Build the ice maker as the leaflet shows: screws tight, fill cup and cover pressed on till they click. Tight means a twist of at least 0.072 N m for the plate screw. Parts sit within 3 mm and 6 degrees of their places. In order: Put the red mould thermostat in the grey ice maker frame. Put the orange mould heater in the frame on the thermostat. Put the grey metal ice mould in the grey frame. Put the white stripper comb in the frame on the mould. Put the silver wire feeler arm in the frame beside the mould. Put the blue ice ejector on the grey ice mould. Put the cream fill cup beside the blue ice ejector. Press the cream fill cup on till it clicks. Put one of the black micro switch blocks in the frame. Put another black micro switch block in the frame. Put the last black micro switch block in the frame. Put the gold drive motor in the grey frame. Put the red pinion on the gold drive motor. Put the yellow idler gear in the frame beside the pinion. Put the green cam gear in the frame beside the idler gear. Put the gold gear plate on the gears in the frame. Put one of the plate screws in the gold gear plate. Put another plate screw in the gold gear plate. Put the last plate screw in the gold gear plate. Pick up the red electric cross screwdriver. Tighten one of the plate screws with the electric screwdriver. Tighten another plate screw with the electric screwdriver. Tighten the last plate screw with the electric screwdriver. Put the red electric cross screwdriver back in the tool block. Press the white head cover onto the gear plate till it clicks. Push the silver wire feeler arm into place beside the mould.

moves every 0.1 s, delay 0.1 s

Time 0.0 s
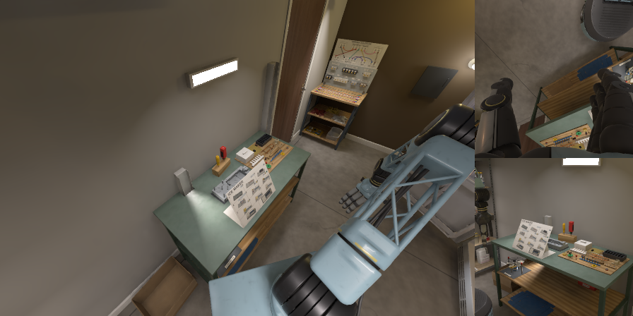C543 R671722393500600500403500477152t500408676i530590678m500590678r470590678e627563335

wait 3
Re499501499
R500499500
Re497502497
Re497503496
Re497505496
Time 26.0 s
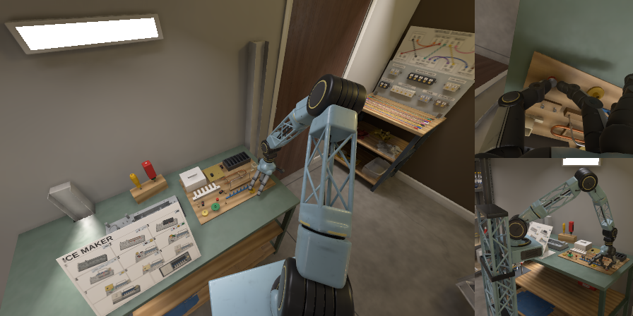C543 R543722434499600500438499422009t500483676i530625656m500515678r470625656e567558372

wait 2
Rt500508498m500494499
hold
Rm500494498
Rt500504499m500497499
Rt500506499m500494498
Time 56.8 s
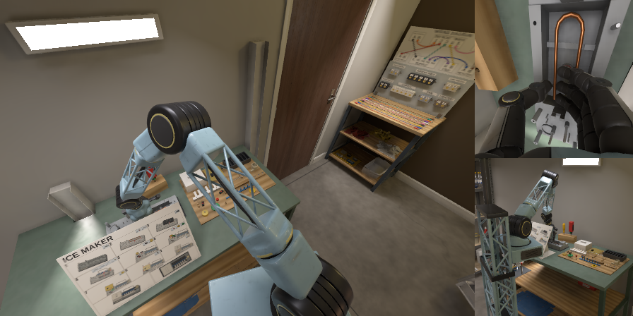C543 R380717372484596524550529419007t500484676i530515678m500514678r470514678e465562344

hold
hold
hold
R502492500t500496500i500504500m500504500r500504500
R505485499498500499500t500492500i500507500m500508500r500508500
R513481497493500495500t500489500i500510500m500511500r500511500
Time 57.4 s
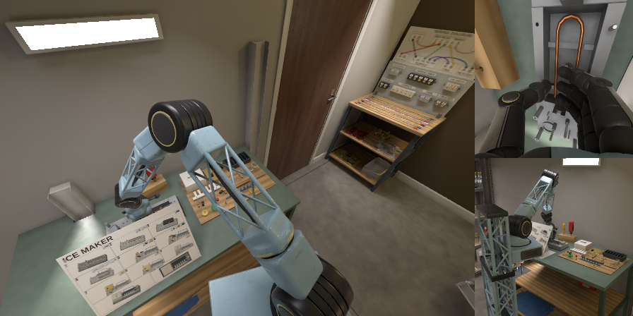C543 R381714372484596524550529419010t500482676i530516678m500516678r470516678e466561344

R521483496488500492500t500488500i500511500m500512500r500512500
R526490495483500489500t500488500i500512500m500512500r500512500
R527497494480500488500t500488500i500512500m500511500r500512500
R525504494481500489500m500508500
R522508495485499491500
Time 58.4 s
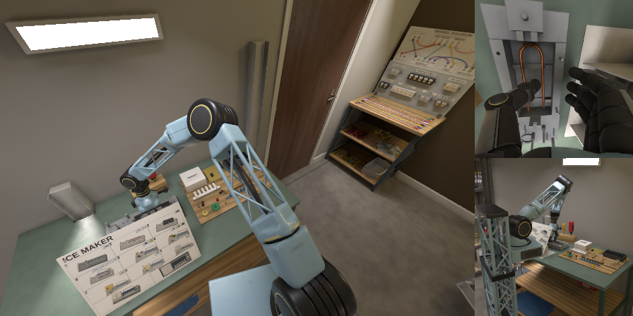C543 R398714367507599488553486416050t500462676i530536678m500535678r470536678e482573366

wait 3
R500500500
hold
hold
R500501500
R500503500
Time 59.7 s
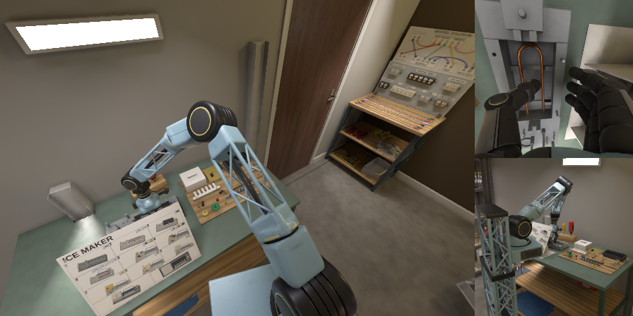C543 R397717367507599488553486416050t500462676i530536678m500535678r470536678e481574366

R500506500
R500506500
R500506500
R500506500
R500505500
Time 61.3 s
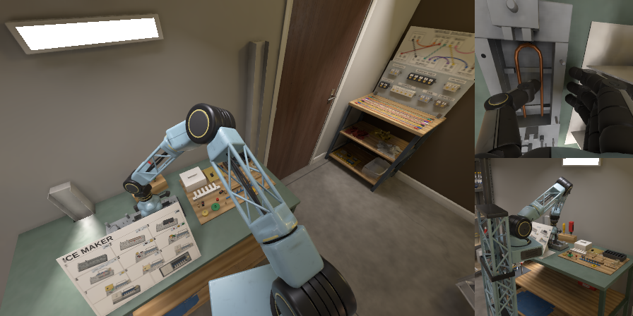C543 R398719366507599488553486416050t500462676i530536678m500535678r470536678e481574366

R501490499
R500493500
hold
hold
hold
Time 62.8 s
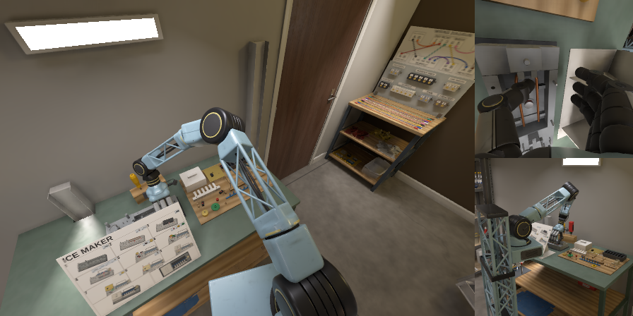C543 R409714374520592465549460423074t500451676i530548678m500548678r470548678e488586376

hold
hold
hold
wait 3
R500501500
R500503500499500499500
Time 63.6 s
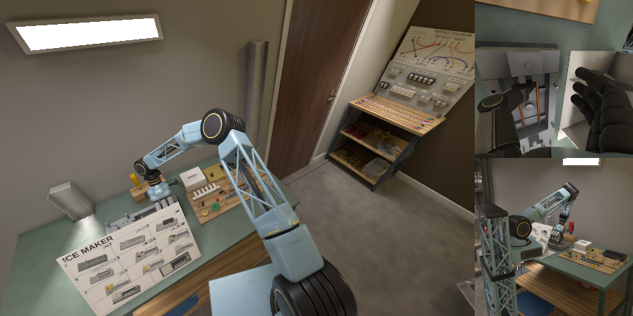C543 R409715375521592465549460423074t500450676i530548678m500548678r470548678e488586376

R499505499
R499506499
R500506499
R501506500
R501506501
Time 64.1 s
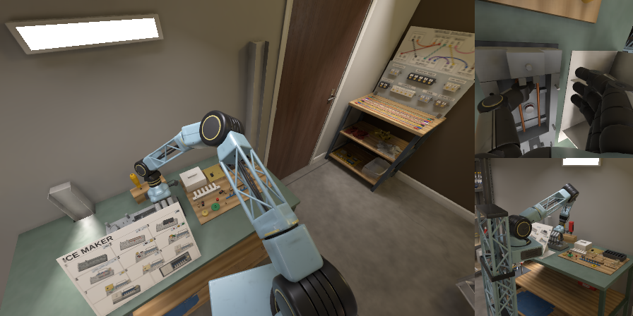C543 R409717374521591465549459423074t500450676i530548678m500548678r470548678e487588376

R502503502
R503501502
hold
hold
Rt500499500
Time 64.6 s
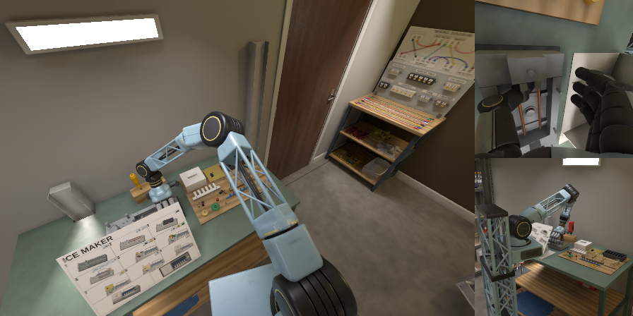C543 R410719375521591465549459423074t500450676i530548678m500548678r470548678e487589377

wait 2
R500495500
R500489499
R500484499
R501484500
R501487501
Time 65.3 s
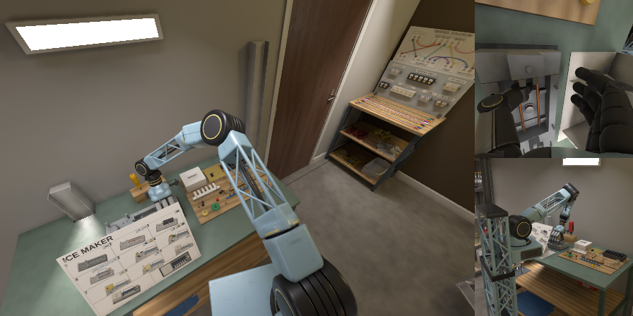C543 R410715375521591465549459423074t500450676i530548678m500548678r470548678e488587376

R501491501
hold
R500498500
hold
hold
hold
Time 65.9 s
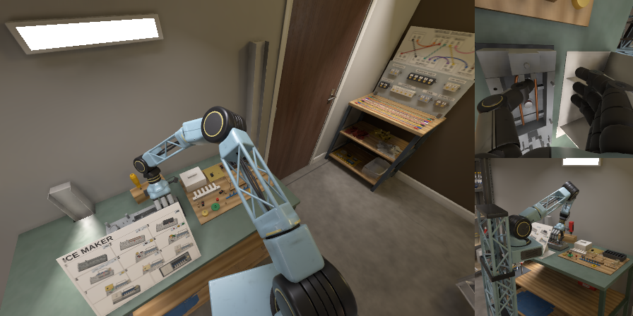C543 R410711375521591465549459423074t500450676i530548678m500548678r470548678e489584375

R500493500t500498500i500502500m500502500r500502500
R500485500t500494500i500506500m500506500r500505500
R501474501500501500500t500491500i500509500m500509500r500509500
R503470503500502500500t500489500i500511500m500511500r500511500
R510474511501507500500
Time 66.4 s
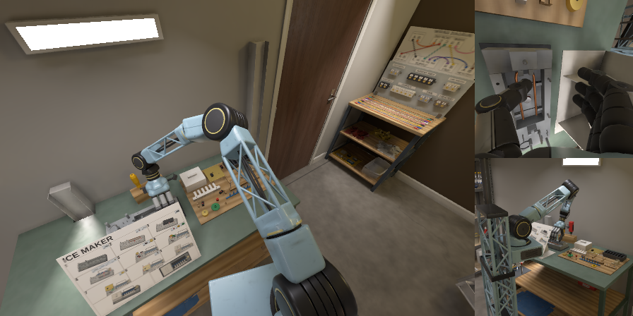C543 R410704375521591465548459422086t500444676i530554678m500554678r470554678e490581375

R520484522502513501500
R531493535502521501500
R537497542503528501500
R539499543504532501500
R538499541504533501500
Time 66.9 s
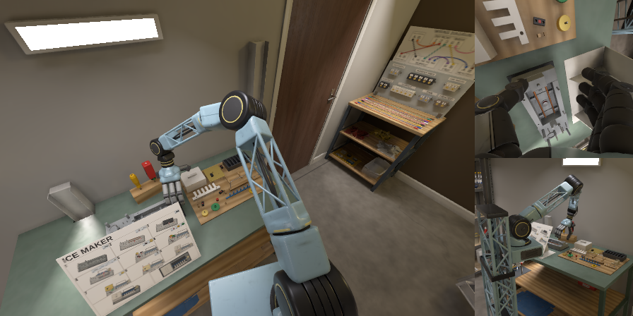C543 R423698390508593464520463409099t500438676i530560678m500560678r470560678e504572376

R536499539504534501500
R534500538505534500500
R532500535505534499500
R531499534505533498500
R530499533504533498500
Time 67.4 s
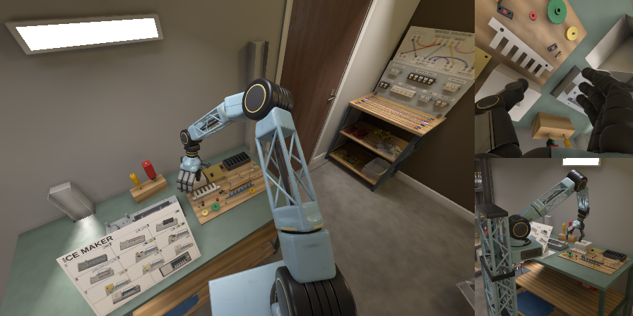C543 R441698411488596474459471413099t500438676i530560678m500560678r470560678e523561375

R529499533504533498500
R529500532504534497500
R528499532504534497500
R527499532503533496500
R528499532502533496500
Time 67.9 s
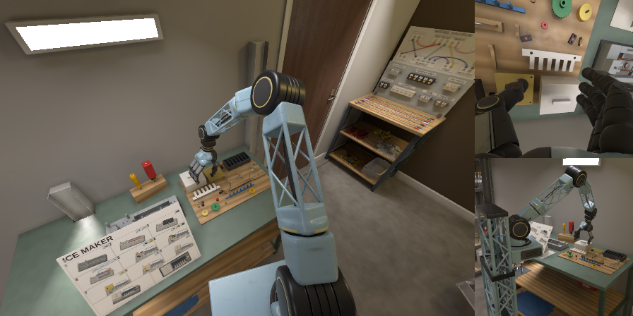C543 R455698428482598489416479451099t500438676i530560678m500560678r470560678e527554371

R528500532502533496500
R527499532502534496500
R527499532501533495500
R528500533501533495500
R529501534500533495500
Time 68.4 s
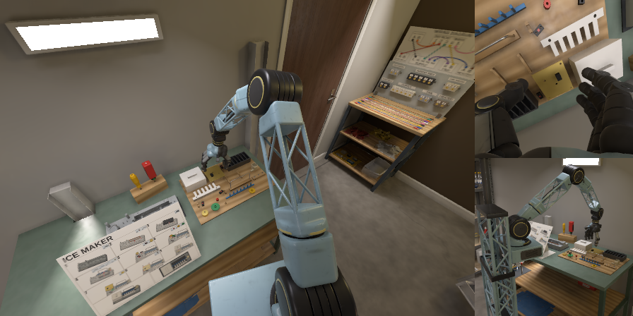C543 R470698445486599500401486506099t500438676i530560678m500560678r470560678e522553369

R530500536500534495500
R531501537499534495500
R532502539498533495500
R534505540498532496500
R534508541498531496500
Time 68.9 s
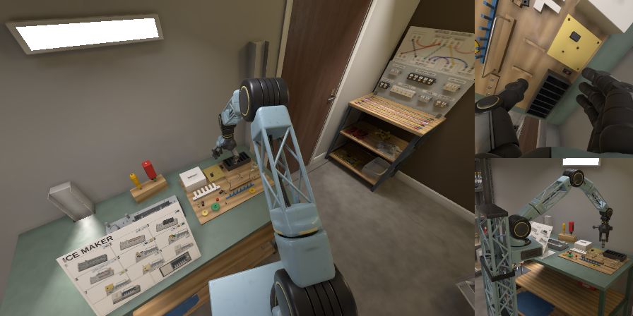C543 R484699462495600503418494556099t500438676i530560678m500560678r470560678e517558372

R532512538498527497500
R527516534498522498500
R521520525499515499500
R514522516500509499500
R507520508501504499500
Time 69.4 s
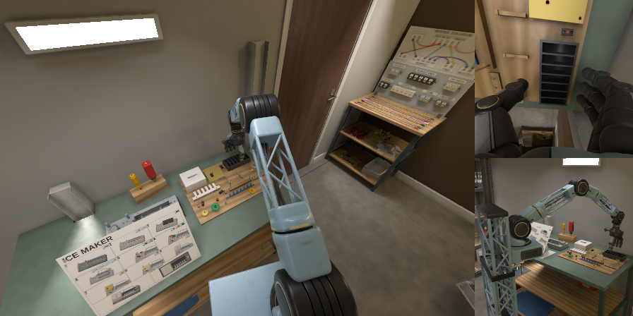C543 R498706478499600499446500584099t500438676i530560678m500560678r470560678e516574381

R503516503501502499500
R501510501
R500506500
hold
hold
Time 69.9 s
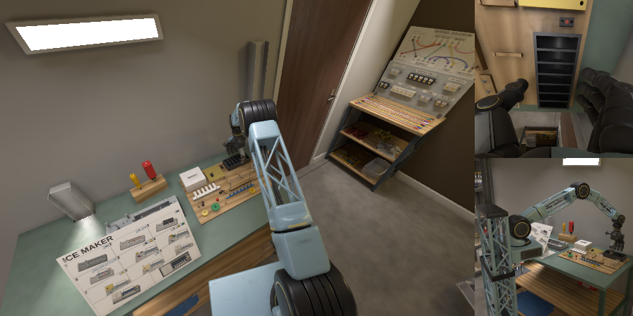C543 R499713480500600500448500586099t500438676i530560678m500560678r470560678e516580384

R500500500
hold
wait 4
R499506500499500501500
R498512500
R498516500
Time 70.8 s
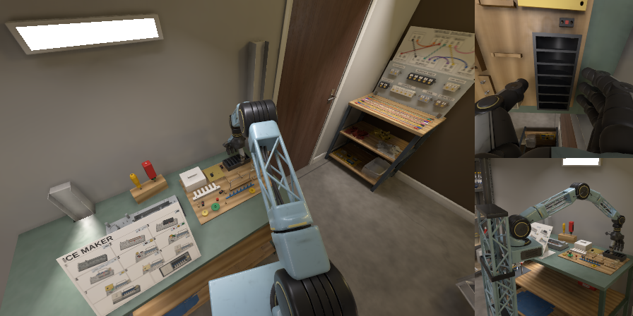C543 R499714480500600500448500585099t500438676i530560678m500560678r470560678e516581384

R499513500500499500500
R500509500
R501506500
hold
hold
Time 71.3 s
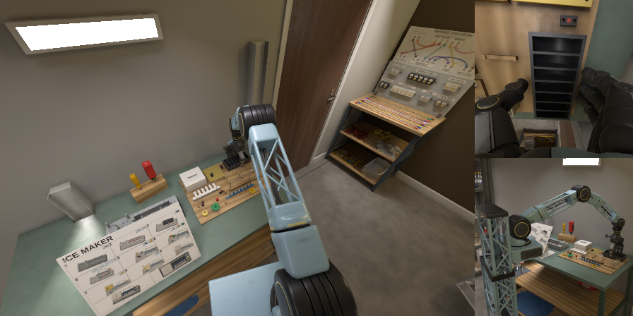C543 R499720480499600499447500585099t500438676i530560678m500560678r470560678e516585386

hold
Rt500506500i500496500m500496500r500496500
Rt500507500i500493500m500493500r500492500
Rt500506500i500490500m500489500r500489500
Rt500502500i500495500m500495500r500494500
Ri500495500m500495500r500499500
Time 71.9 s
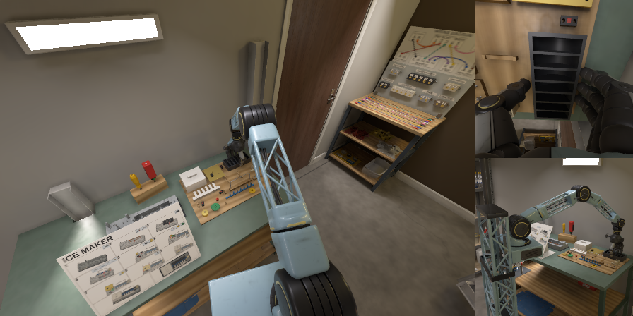C543 R499719480499600499447500585086t500444676i530553678m500553678r470553678e516585386

Rt500501500i500501500m500501500
Rt500503500
Rt500505500
Rt500501500i500499500m500499500
Rt500510500i500494500m500494500r500494500
Rt500522497i500488499m500488499r500488499
Rt500531495i500483499m500483499r500483499
Rt500529495
Rr500484499
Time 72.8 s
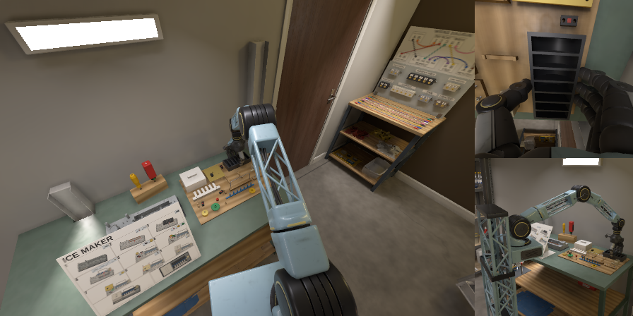C543 R499719480499600499447500585080t500447676i530551678m500551678r470550678e516585386

Rt500524496i500486499m500486499r500486499
Rt500522497i500488499m500488499r500488499
Rt500520497i500489499m500489499r500489499
R500498500t500518498i500490499m500490499r500490499
R499492500
R498484499t500518498
R494470495
R489459488
R477454478
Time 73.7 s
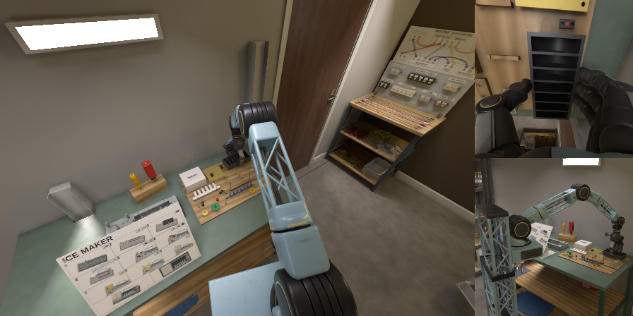C543 R498714479499600499447500585080t500447676i530551678m500550678r470550678e516581384

R467457467
R457465459
R454473456
R452481454
R452485453
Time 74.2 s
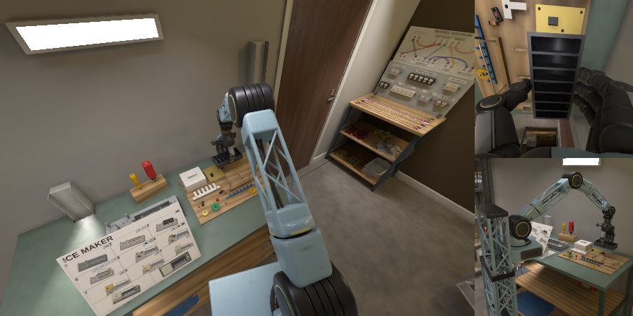C543 R481696463499600500447500585080t500447676i530551678m500550678r470550678e508561371

R451489452
R451491452
R451494452
R450496452e473487474
R450497452e473490474
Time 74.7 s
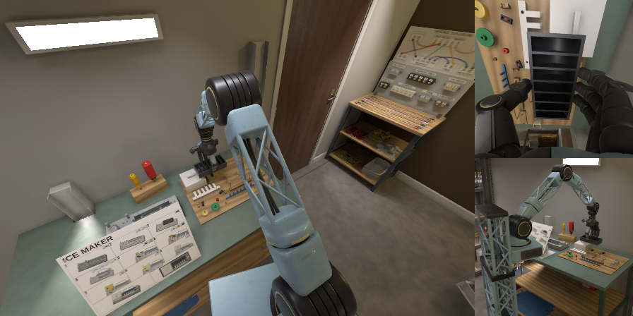C543 R456692439500600500447500585080t500447676i530551678m500550678r470550678e495550357

R450497452e474491474
R451497452499500501500e476493475
R451497452
R451498452
R450497452
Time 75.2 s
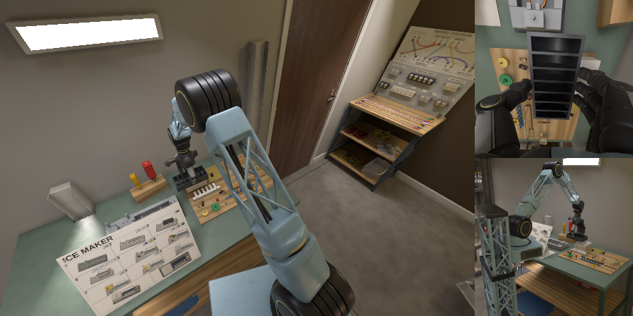C543 R428691413499600499448500585080t500447676i530551678m500550678r470550678e480546341

R451497452500499500500
R451497453
R452498454
R454499455
R459502460
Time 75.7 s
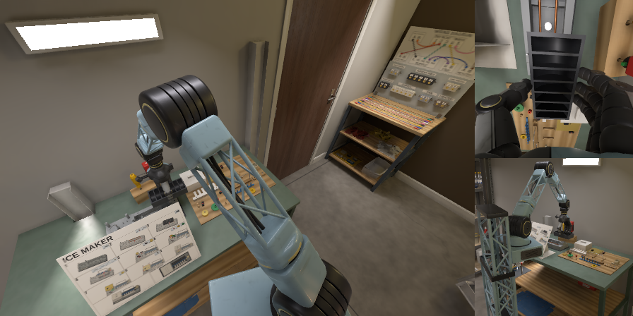C543 R404691389500600499447500585080t500447676i530551678m500550678r470550678e468546328

R466506466
R475510475
R482512482
R490512490500500501500
R496512495
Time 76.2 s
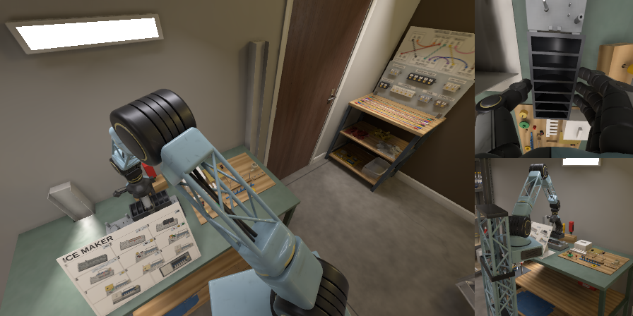C543 R389696375500600499447500585080t500447676i530551678m500550678r470550678e459551324

R500509499
R500504500
R500500500
hold
hold
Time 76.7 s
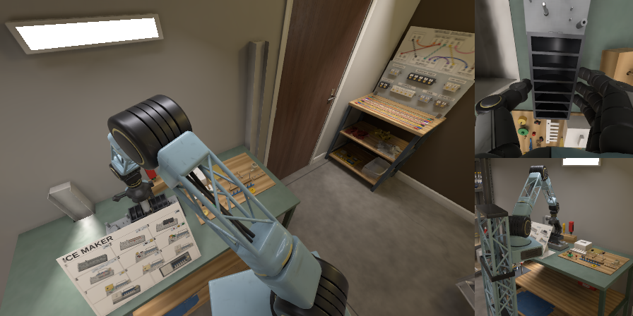C543 R389700374499600499447500585080t500447676i530551678m500550678r470550678e458552324

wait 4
R501499500
R501501500
R501503500
R501504500501500499500
R501503500
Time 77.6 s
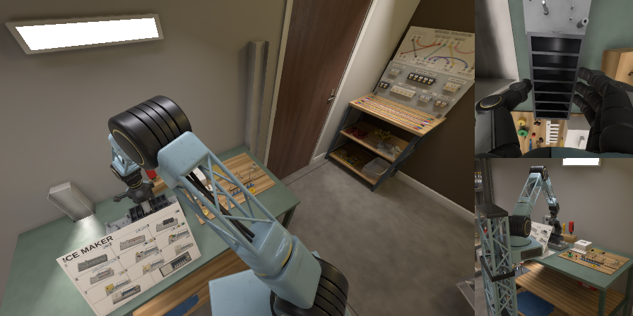C543 R389702374499600499447500585080t500447676i530551678m500550678r470550678e458553325

R501501499
R501500500
R501501500
R500502500
R500503499
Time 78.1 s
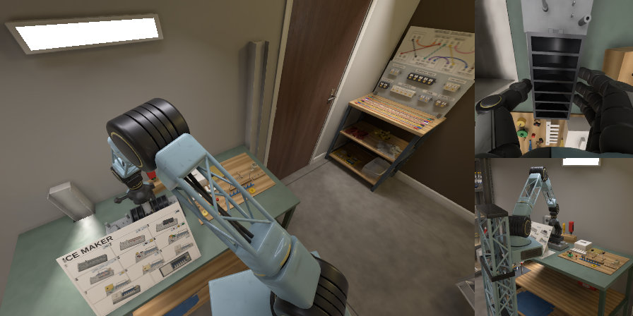C543 R389704374500600500447500585080t500447676i530551678m500550678r470550678e457554324

R501503500
R501504500
R501504500
R500505500
R501505500
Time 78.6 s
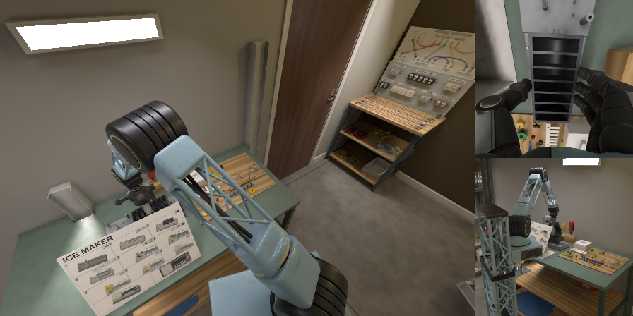C543 R389706374500600500447500585080t500447676i530551678m500550678r470550678e456556325

R501505500
R501506500
R501505500t500517498i500493499
R500505500t500515499i500497500m500490499r500491500
R501499500t500511499i500501500m500492499r500493500
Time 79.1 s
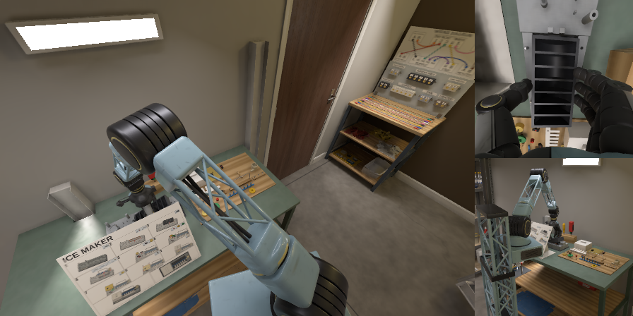C543 R389709374500600500447500585080t500447676i530543677m500551678r470551678e455557326

R501498500t500510499
Rm500492500
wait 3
R501498500
R501497500t500509500m500493500r500493500
R501496500t500508500i500501501
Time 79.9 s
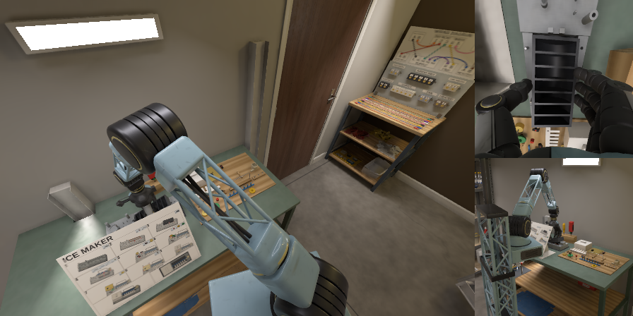C543 R389709374500600500447500585081t500447676i530544677m500552678r470551678e455557326

R500496500
Ri500501500
Rt500510499i500499499m500492499r500492499
Rt500511499
Rt500512499i500499500m500492499r500491499
Rt500511499
Rt500510499r500492499
Rt500509499m500493499
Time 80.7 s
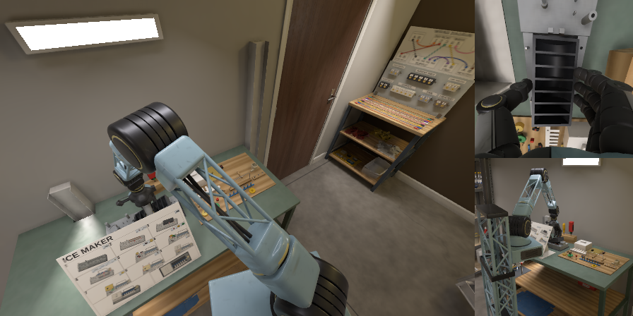C543 R389708374500600500447500585080t500447676i530544678m500551678r470551678e455557326

R501499500t500508499i500501500m500494499r500493499
R501501499499500500500
R501503499
R501504500m500494500
R500499500t500507500i500501500r500494500
R501498500
hold
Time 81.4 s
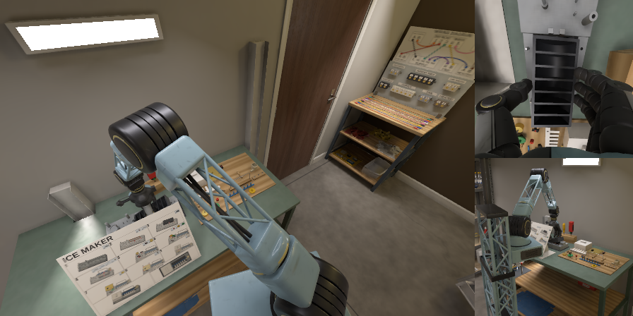C543 R389709374499600500446500584080t500447676i530545678m500551678r470551678e455557326

Rm500495500
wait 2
R501498500t500508499m500494500r500493500
R501497500t500510499i500499500m500493500r500492500
R501497500m500492500r500491499
R501496500
Rt500508499m500493500
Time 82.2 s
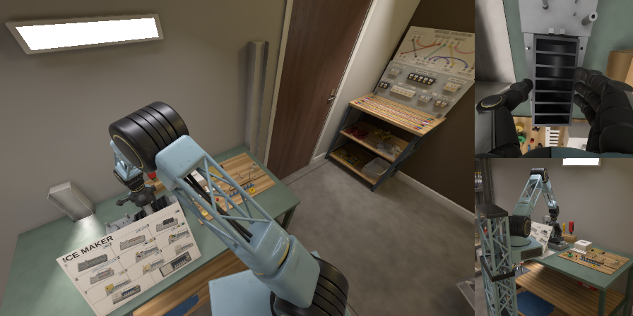C543 R389708374499600499446500584080t500448676i530545678m500551678r470552678e456557326

Rt500507499i500501500r500493499
Rt500506500m500496500
Rt500505500i500499500m500496500r500494500
Rt500502500i500499500m500497500r500495500
Rt500501500i500500501r500496500
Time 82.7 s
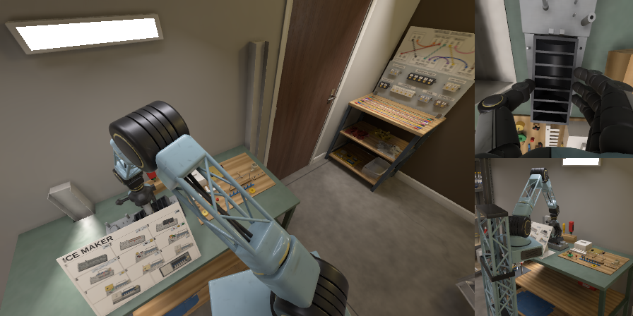C543 R389707374499600499446501584072t500452676i530545678m500547678r470548678e456556326

Ri500501500m500498500r500497500
Rt500499500
R502502500499499499500m500499500
R503503500i500501500
R503505500
R502506500
R500499500t500499500
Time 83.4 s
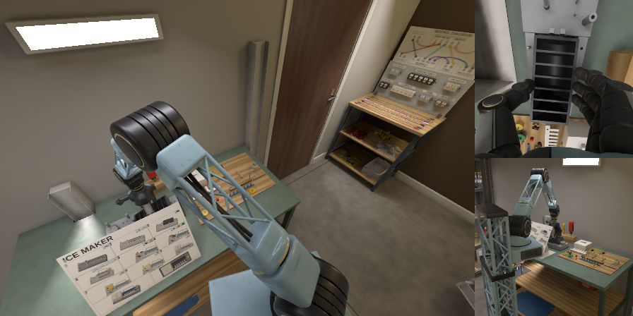C543 R389707374500600498446502584072t500452676i530545678m500547678r470548678e456557327

R502498500
R502499500
Rr500498500
hold
hold
R502499499
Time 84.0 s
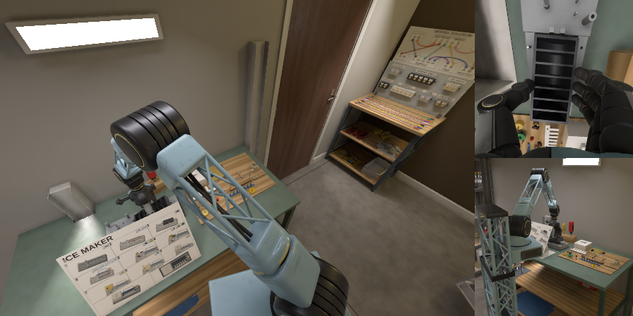C543 R389707375500600498446502584073t500451675i530546678m500547678r470548678e456557327

R502498500
R502497500
hold
R500499499t500498500i500503500m500502500r500501500
R500500499
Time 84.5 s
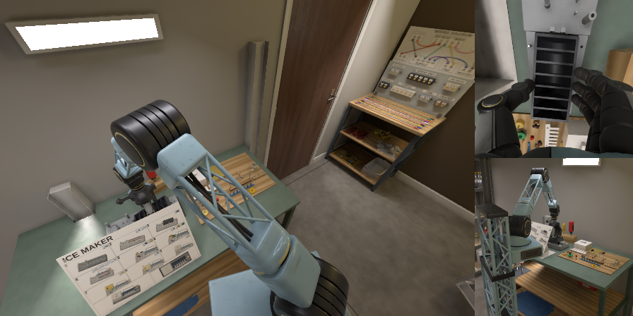C543 R389706375500600498446502584072t500451675i530546678m500547678r470549678e456556327

Ri500503500
Rr500499500
hold
Rr500498500
hold
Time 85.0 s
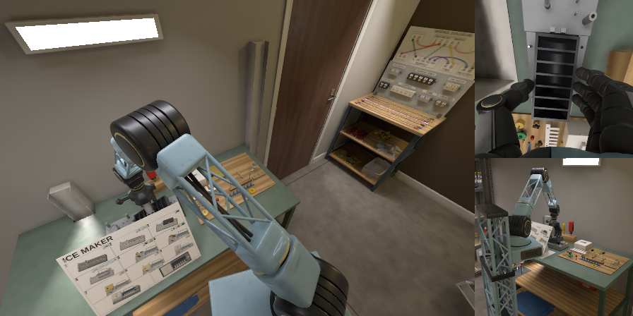C543 R389706374500600498446502584075t500450675i530549678m500549678r470551678e456556327

hold
Rr500497500
Rt500496500i500504500m500504500r500500499
Rt500492500i500507500m500507500r500505500
Rt500490500i500509500m500509500r500509500
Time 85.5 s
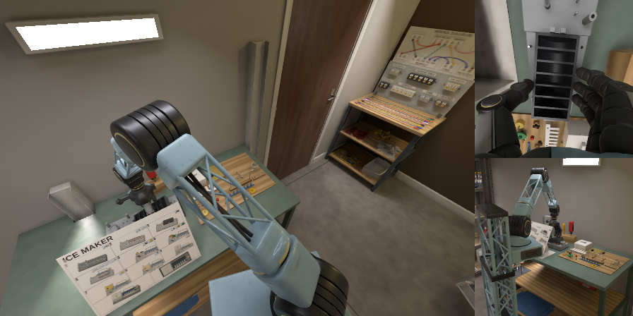C543 R389706374500600498446502584081t500447676i530552678m500551678r470551678e456556327

Ri500507500m500507500
hold
Rr500501500
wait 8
R500498500
R500494500
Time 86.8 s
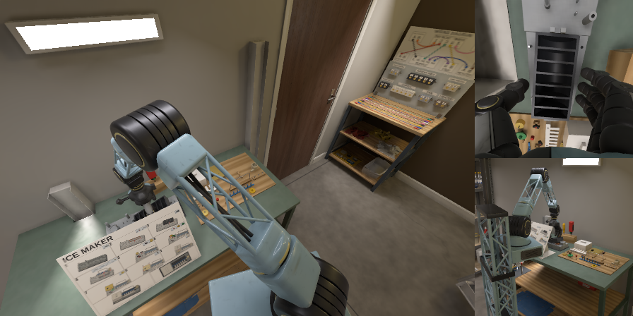C543 R389706374500600498446502584095t500440675i530558678m500558678r470559678e456556327

R500491500
R501492500
hold
R500498500
R500499500
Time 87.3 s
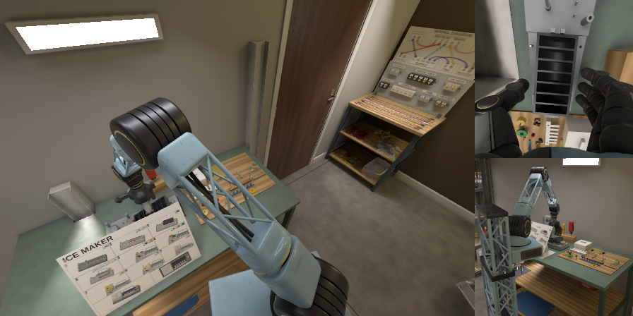C543 R390704374500600498446502584095t500440675i530558678m500558678r470559678e457555326

hold
hold
R498500499502500498500t500499500i500501500m500501500r500501500
R496500497504500495500t500498500i500502500m500502500r500502500
R494500495506501491500
R493500495508502489500i500502500m500502500
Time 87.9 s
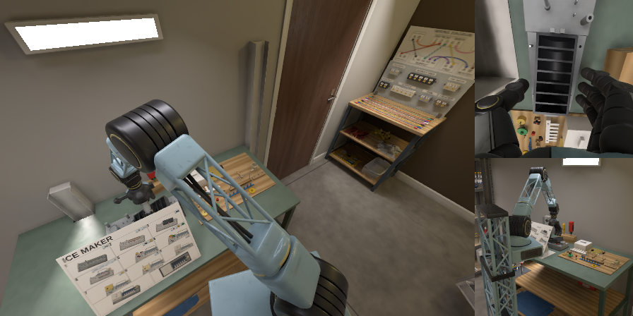C543 R388703374505600501446501584097t500439676i530559678m500559678r470560678e453556321

R494501495509502488500
R494500495508501489500
R496501496507501492500
R497502498505500494500
R499502499503500496500
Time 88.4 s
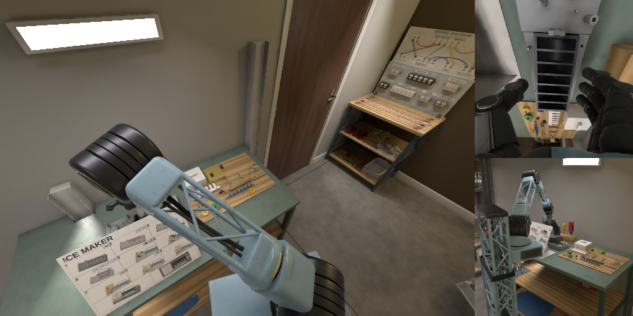C543 R386704372522597514449500586099t500438676i530560678m500560678r470560678e443563310

R500502499502500497500
hold
hold
hold
hold
